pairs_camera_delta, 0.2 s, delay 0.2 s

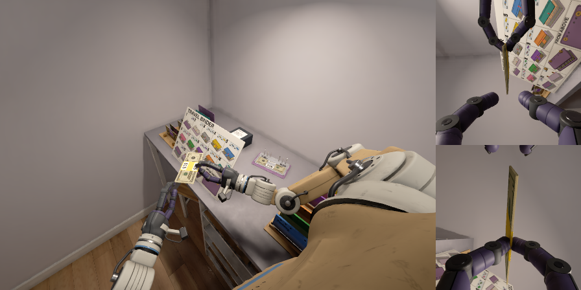R -68 83 594, -91 -28 30, 3 -77 -63, 0, tips 0 -4 145, 0 8 146. L -143 142 522, 15 -62 77, 1 78 63, 22, tips 0 20 146, 0 -19 147. Base. Head -40 39. Camera 669, 0 -78 -63

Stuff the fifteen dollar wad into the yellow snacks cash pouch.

R: position x=+0 y=+0 z=+0 thumb thumb_x=+0 thumb_y=+30 thumb_z=-21 index index_x=+0 index_y=-44 index_z=-36 | L: position x=+3 y=-16 z=+18 rotation rx=-1.3 ry=+1.6 rz=-0.7 grip=-18 thumb thumb_x=+0 thumb_y=-9 thumb_z=+1 index index_x=+0 index_y=+10 index_z=+0 | base forward=+0 left=+0 turn_left=+0.0 | head pan=+0.1 tilt=+0.0
